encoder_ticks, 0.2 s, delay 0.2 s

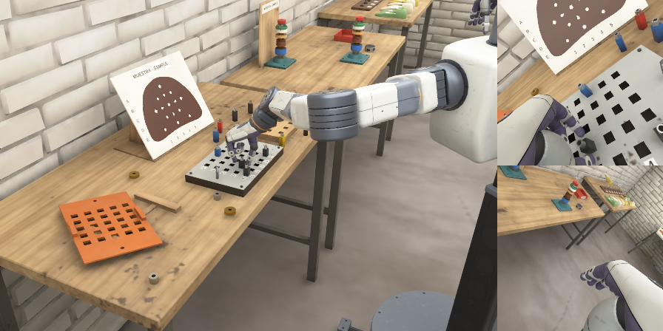R joints 118 74 -73 128 -94 113 -106, 398 -341 327, 0 0 -100, 88 -48 0, 96, tips 15 -12 123, 21 106 124, 4 106 125, -13 107 122, -28 104 102. L joints 69 109 -87 122 49 -55 71, 374 559 49, 0 2 -100, -77 -64 -1, 14, tips 15 -26 125, 15 -67 125, 7 -44 66, -10 -41 59, -22 -40 53. Torso joints 655. Base. Camera -732 1107 726, 77 -40 -49, -46 -89 0
3394,2895,1216,3507,974,3337,847,96,15,-12,123,21,106,124,4,106,125,-13,107,122,-28,104,102,2835,3292,1062,3440,2609,1427,2851,14,15,-26,125,15,-67,125,7,-44,66,-10,-41,59,-22,-40,53,655,0,0,2048

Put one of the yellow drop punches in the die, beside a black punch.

3394,2896,1217,3508,975,3337,847,96,15,-12,123,21,106,124,4,106,125,-13,107,122,-28,104,102,2843,3299,1107,3455,2653,1391,2817,13,15,-27,125,15,-67,126,6,-43,73,-10,-40,65,-21,-39,56,655,0,0,2048
